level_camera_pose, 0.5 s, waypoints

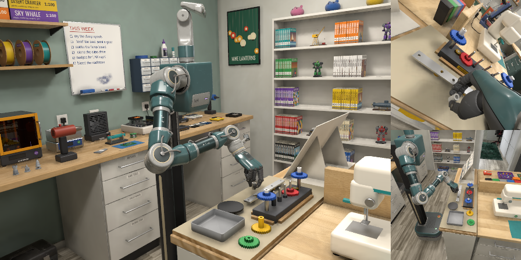R 213 500 1270, 0 100 0, 74 0 -67, 8, tips 15 36 124, 24 59 125, 7 59 125, -10 43 56, -22 41 51. Base. Camera 550, -1 20 98, 100 5 0
R553625567500600500574500433008t500500500i500500500m500500500r500500500l500500500 B500500500

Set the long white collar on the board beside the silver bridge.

R552629568499600500574501433009t500499500i500501500m500501500r500501499l501499500
